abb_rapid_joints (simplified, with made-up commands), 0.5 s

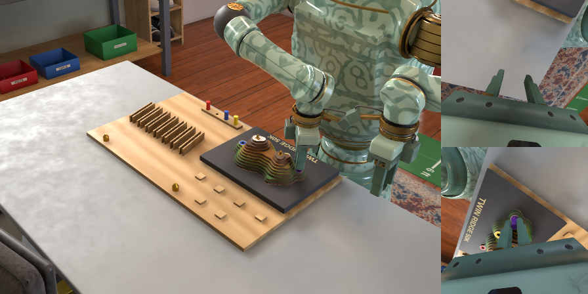R joints 102 -15 -100 77 -117 101 -80, 401 139 75, -6 -7 -100, 62 78 -9, 12. L joints 115 81 -100 129 127 -109 2, 396 355 144, 0 0 -100, -98 -18 0, 44. Torso joints 219. Base. Camera 1154 757 755, -53 -64 -56, -78 62 3
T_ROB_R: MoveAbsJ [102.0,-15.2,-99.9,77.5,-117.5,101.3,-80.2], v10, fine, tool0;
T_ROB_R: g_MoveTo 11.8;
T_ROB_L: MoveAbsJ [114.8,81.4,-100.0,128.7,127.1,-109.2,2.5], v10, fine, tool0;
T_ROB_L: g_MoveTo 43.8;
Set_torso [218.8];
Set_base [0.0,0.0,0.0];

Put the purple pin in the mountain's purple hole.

T_ROB_R: MoveAbsJ [101.2,-12.6,-99.4,83.3,-121.1,97.4,-74.7], v50, fine, tool0;
T_ROB_R: g_MoveTo 0.0;
T_ROB_L: MoveAbsJ [114.8,81.3,-100.0,128.6,127.1,-109.2,2.4], v10, fine, tool0;
